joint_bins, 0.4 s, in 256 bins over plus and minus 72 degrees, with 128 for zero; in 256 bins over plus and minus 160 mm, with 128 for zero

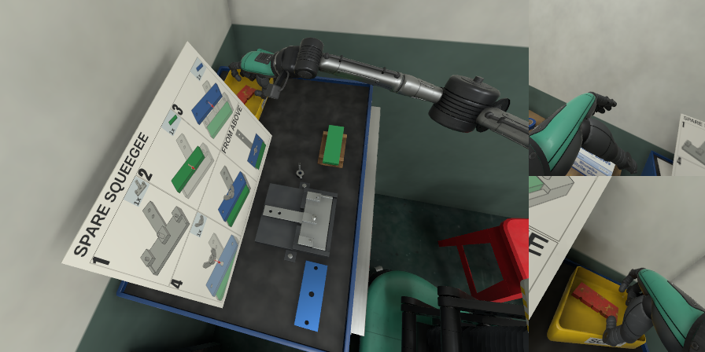R joints 76 48 -47 59 39 -49 28, 742 -475 49, 35 -12 -93, 88 -29 37, 30, tips 17 15 109, 16 77 109, 6 44 65, -10 42 57, -22 41 52. L joints 28 17 18 141 25 -75 59, 509 271 234, 77 -52 -36, -63 -65 -42, 96, tips 15 12 123, 21 -106 124, 4 -106 125, -13 -107 122, -28 -104 102. Torso joints 233. Camera 516 60 591, 18 -45 -88, -97 -24 -8

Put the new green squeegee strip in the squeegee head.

126 131 129 133 127 129 130 100 128 127 130 128 129 130 128 128 132 128 128 131 128 128 130 128 128 128 128 128 128 128 255 128 128 128 128 128 128 128 128 128 128 128 128 128 128 128 128
